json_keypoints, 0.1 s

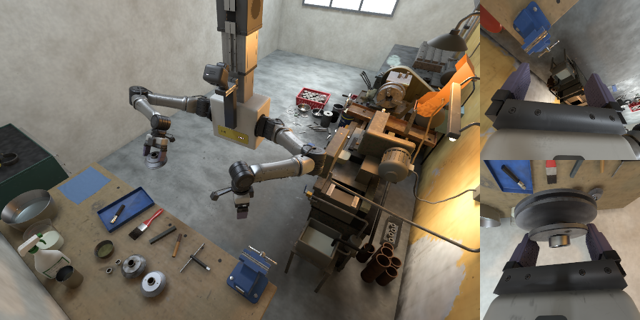R 495 -219 1269, 61 6 -79, -11 99 -1, 82. L 556 315 1304, 3 -2 -100, -78 -62 -1, 94. Base. Camera 1023 583 2075, -62 -36 -70, -50 87 0
{"right": {"points": [421.5, -225.9, 1363.5, 500.6, -269.2, 1269.4, 489.8, -167.9, 1268.8]}, "left": {"points": [552.7, 317.9, 1424.3, 511.3, 279.6, 1304.0, 600.6, 350.5, 1304.7]}, "base": [0.0, 0.0, 0.000]}

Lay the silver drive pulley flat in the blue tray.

{"right": {"points": [420.3, -226.0, 1366.7, 498.7, -261.4, 1272.7, 489.6, -175.9, 1272.2]}, "left": {"points": [552.4, 317.9, 1424.2, 511.1, 279.6, 1303.9, 600.4, 350.5, 1304.7]}, "base": [12.7, -0.9, -0.022]}
